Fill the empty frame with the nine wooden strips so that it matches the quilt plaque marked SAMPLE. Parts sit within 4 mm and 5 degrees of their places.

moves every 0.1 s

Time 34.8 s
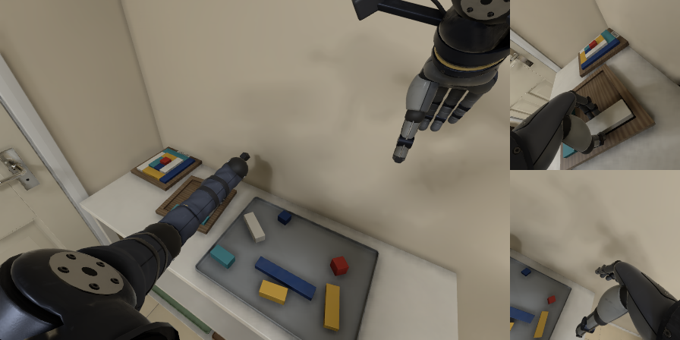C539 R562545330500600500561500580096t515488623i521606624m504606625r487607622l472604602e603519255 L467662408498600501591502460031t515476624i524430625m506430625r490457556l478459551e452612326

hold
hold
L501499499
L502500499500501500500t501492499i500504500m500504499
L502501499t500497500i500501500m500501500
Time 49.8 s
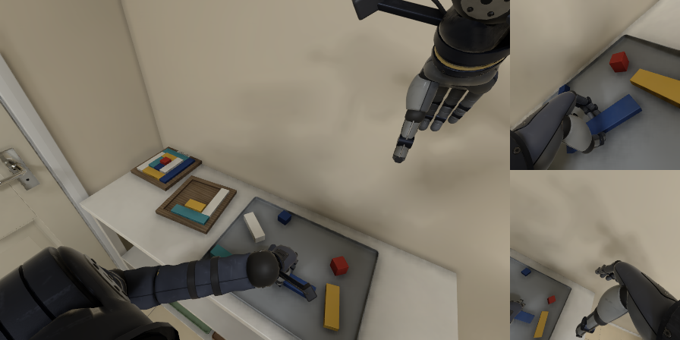C539 R562545330500600500561500580096t515488623i521606624m504606625r487607622l472604602e603519255 L525665337501600501447502415031t515476624i524430626m507430626r490460561l479461555e431621305

L500498500i499506499r500499497l500500498
L500490500
L498480501500499500500r500499497l500499498
L492472507500496500500
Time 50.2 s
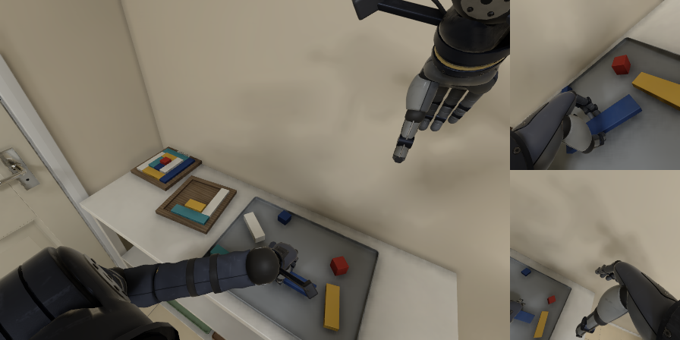C539 R562545330500600500561500580096t515488623i521606624m504606625r487607622l472604602e603519255 L525660337501600501447502415031t515476624i523430626m507430626r490459558l479460553e430620306

L485469514500491500500
L476476521500487500500t500489498r499499499l500499499
L470486527500484501500e487490505
L467494529500482501500e486490503
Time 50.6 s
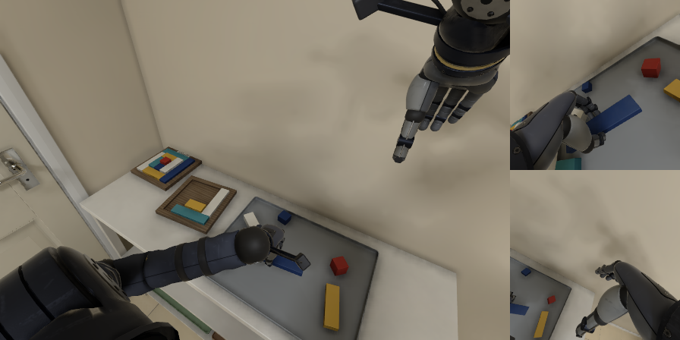C539 R562545330500600500561500580096t515488623i521606624m504606625r487607622l472604602e603519255 L515650346501600502464502407031t515477624i523431626m507430626r490458556l478459551e426617309

L466498530500482500500r500498499l500499499e486491501
L467499530500482500500e487492500
L467500530500482500500
L466500530500482501500
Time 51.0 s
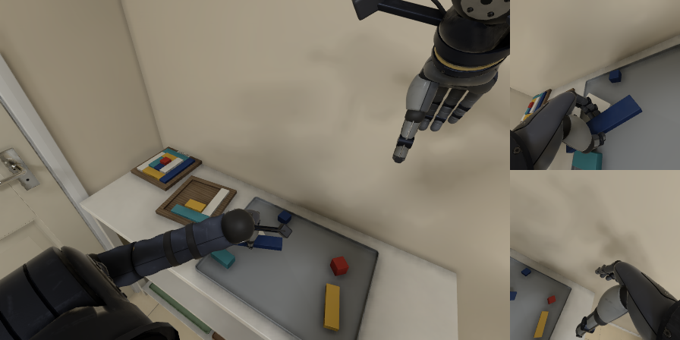C539 R562545330500600500561500580096t515488623i521606624m504606625r487607622l472604602e603519255 L500650359501600501491501400031t515477624i523431626m507430626r490457556l478458551e421613309

L466500529500482501500
L467499529501482500500
L467500530501482500500
L467500530500483501500e498495505
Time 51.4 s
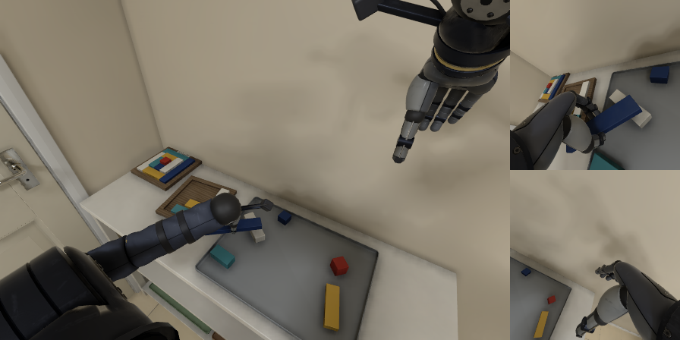C539 R562545330500600500561500580096t515488623i521606624m504606625r487607622l472604602e603519255 L485650372500600502518502402031t515477624i523431626m507430626r490457556l478458551e418611308

L467499530500483501500e499495506
L466499530501482500500e501497506
L467500529501482500500e503498506
L467499530500482500500
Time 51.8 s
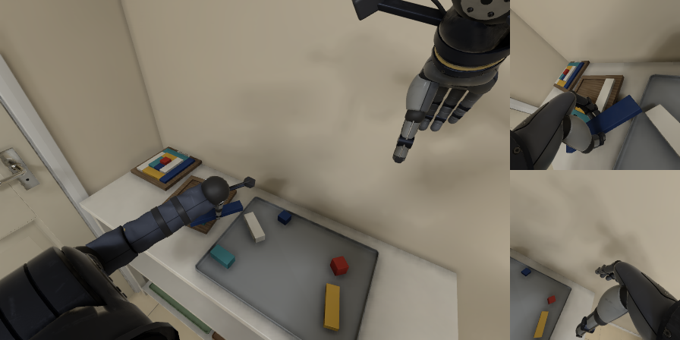C539 R562545330500600500561500580096t515488623i521606624m504606625r487607622l472604602e603519255 L470650386500600502544502410031t515477624i523431626m507430626r490457556l478458551e419610311

L467499530500482501500
L467500529500482501500
L467500529500482500500
L467499530501483500500
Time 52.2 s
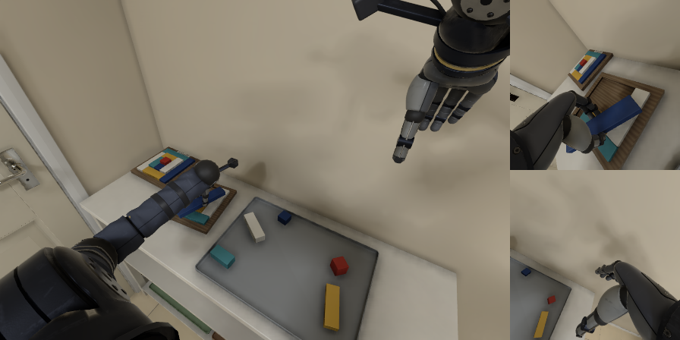C539 R562545330500600500561500580096t515488623i521606624m504606625r487607622l472604602e603519255 L455650399499600500567501426031t515477624i523431626m507430626r490457556l478458551e423609316

L466499530501483501500
L466499530501482501500e514491520
L467501529501482501500e516489522
L470503528500484501500
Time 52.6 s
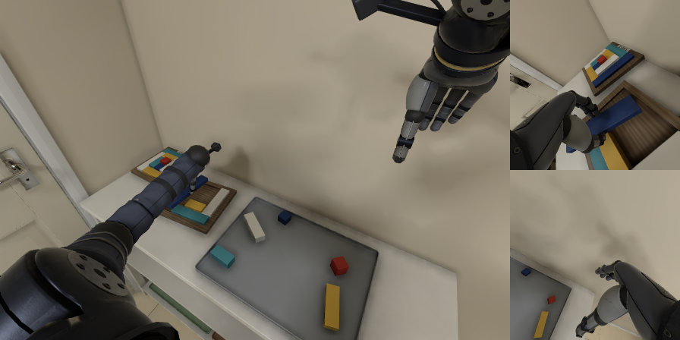C539 R562545330500600500561500580096t515488623i521606624m504606625r487607622l472604602e603519255 L440650412499600501584502447031t515477624i523431626m507430626r490457556l478458551e429605324

L474507524500487500500
L484510515501492500500
L493510506
L498507501t502489498i500505499m499505498
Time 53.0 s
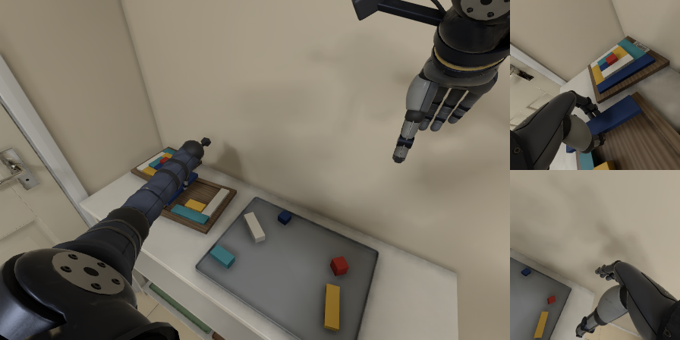C539 R562545330500600500561500580096t515488623i521606624m504606625r487607622l472604602e603519255 L433654419499600500591501458031t515477624i523431626m507430626r490457556l478458551e436602330

hold
hold
hold
L501501501
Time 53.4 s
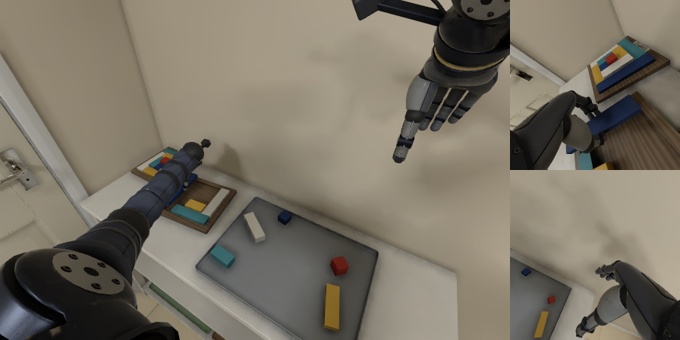C539 R562545330500600500561500580096t515488623i521606624m504606625r487607622l472604602e603519255 L432655419499600501591501458031t515477624i524431626m506431625r490457556l478458551e436603330

L501503501501499500500
L501506500
L500508499
L500508499
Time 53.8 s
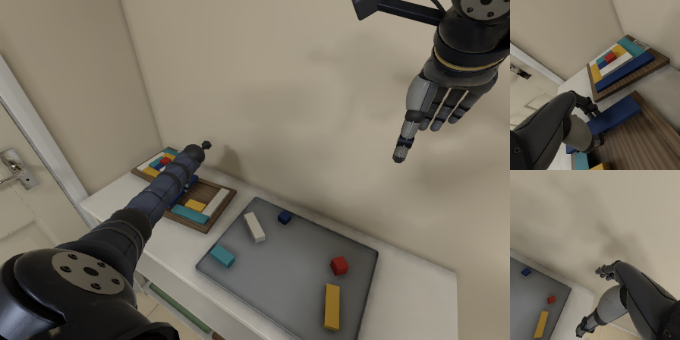C539 R562545330500600500561500580096t515488623i521606624m504606625r487607622l472604602e603519255 L433658420499600501591502459031t515477624i524431626m506431625r490457556l478458551e437603330

L500507500
L501506500
L502506499
L501506499
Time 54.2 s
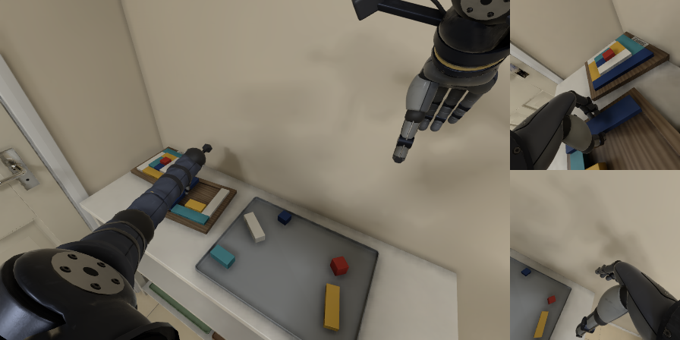C539 R562545330500600500561500580096t515488623i521606624m504606625r487607622l472604602e603519255 L433661420499600501591502459031t515477624i524431626m506430625r490457556l478458551e438604329

L500506499
hold
hold
L500499500t500489498
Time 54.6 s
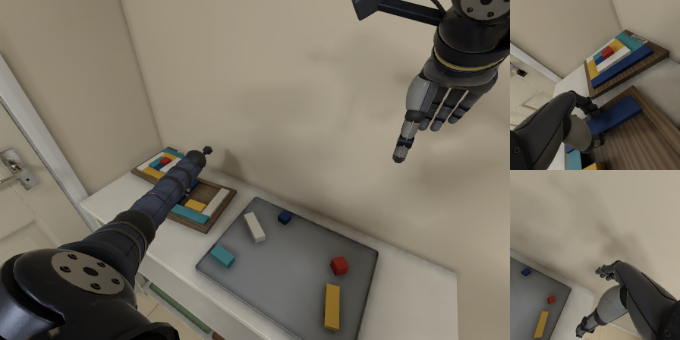C539 R562545330500600500561500580096t515488623i521606624m504606625r487607622l472604602e603519255 L433663419499600501591502459031t515477624i524431626m506430625r490457556l478458551e439604329

hold
hold
L499500500
L499500501t501491498i500504499m500503499
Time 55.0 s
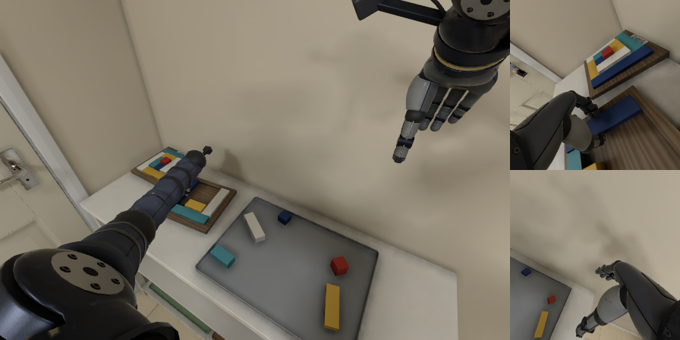C539 R562545330500600500561500580096t515488623i521606624m504606625r487607622l472604602e603519255 L433663420499600501591502459031t515477624i524431626m506430625r490457556l478458551e439604330

L499500501t500497500i500501500m500501500
L499500500t500501500i500499500m500499500
Lt500502500i500498500m500498500
Lt500503500i500497500m500497500
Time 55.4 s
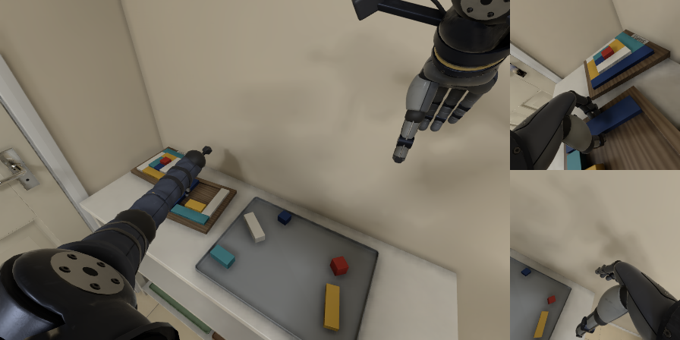C539 R562545330500600500561500580096t515488623i521606624m504606625r487607622l472604602e603519255 L433663420499600501591502459035t515479625i524429626m506429625r490457556l478458551e439604330

Lt500504500i500496500m500496500
Li500496500r500502504l500502504
L500500500t500501500l500501503
Lt501502500i500497500m500497500r500502507l501502506
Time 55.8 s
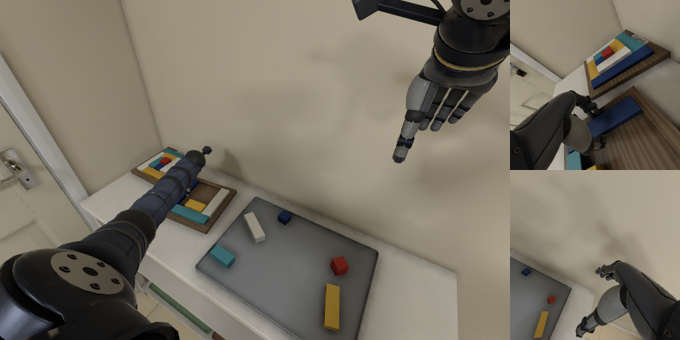C539 R562545330500600500561500580096t515488623i521606624m504606625r487607622l472604602e603519255 L432663420499600501591502459042t514482625i524425626m506425626r490459559l478459553e439604330

L500499500r500500504l501500503
L501496500r500500504l500500503
L501488499t500501500l500500502
L502481497500501500500r500500502
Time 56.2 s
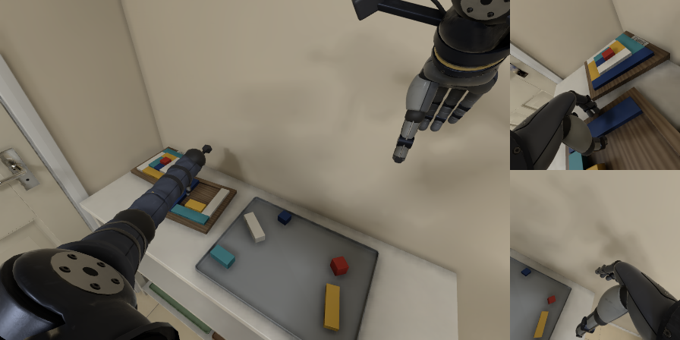C539 R562545330500600500561500580096t515488623i521606624m504606625r487607622l472604602e603519255 L433660420499600502591502459046t515484625i524423626m506423626r490459564l478460558e438604330

L510477491500506500500
L519478484499512500500r500501501l501500501
L524484480499516500500r500501501
L526492478500518500500l500501501e478504483
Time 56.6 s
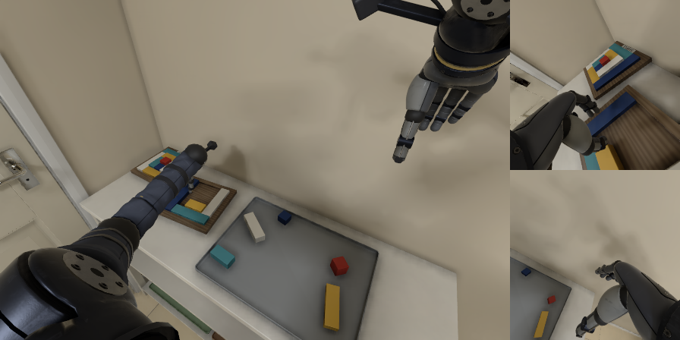C539 R562545330500600500561500580096t515488623i521606624m504606625r487607622l472604602e603519255 L440652414499600501583502445046t515484625i524423626m506423626r490460566l479460559e430606324

L526497477500518500500l500501501e479503483
L526499478499519500500e482503485
L527500478499519500500e484502486
L527500478500519499500
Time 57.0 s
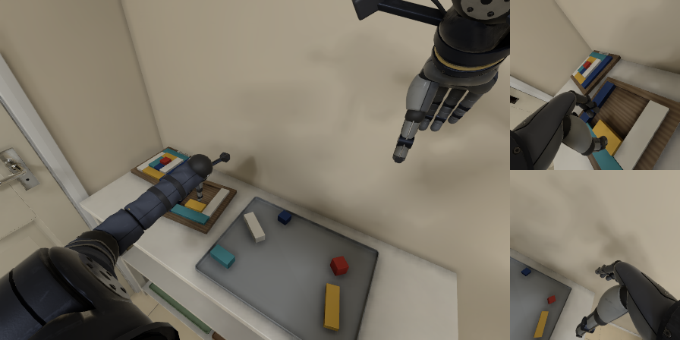C539 R562545330500600500561500580096t515488623i521606624m504606625r487607622l472604602e603519255 L451651404498600502564502424046t515484625i524423626m506423626r490460566l479461560e422607317

L527500477500519499500
L526500477500519500500
L526500478499518500500
L526500478499518500500
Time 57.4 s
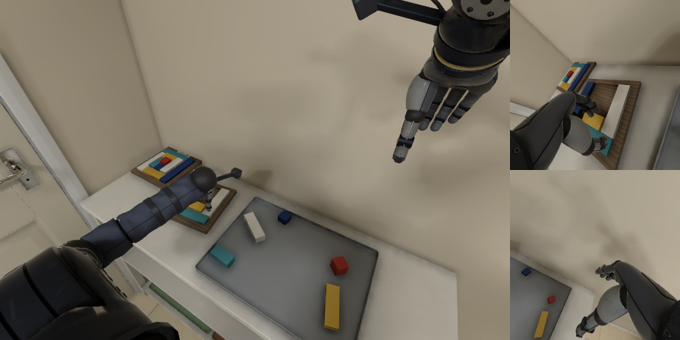C539 R562545330500600500561500580096t515488623i521606624m504606625r487607622l472604602e603519255 L463651394499600502540502408046t515484625i524423626m506423626r490460566l479461560e416607312

L526500478500519499500
L526500478500519499500
L526500478500519500500e492494498
L527500478499519500500
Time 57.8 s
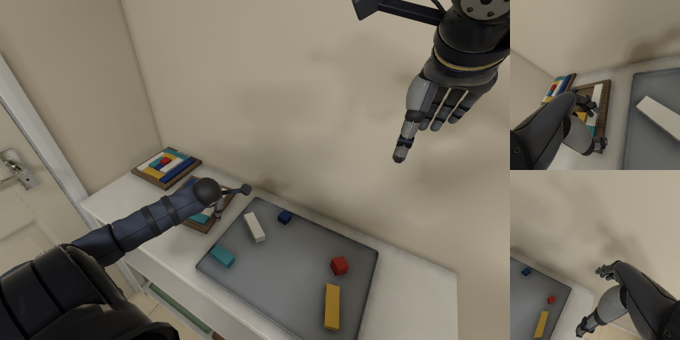C539 R562545330500600500561500580096t515488623i521606624m504606625r487607622l472604602e603519255 L475651384500600502512502401046t515484625i524423626m506423626r490460566l479461560e413605310

L527500478499519499500
L526500478500518499500
L526500478500518500500
L526500478500519500500
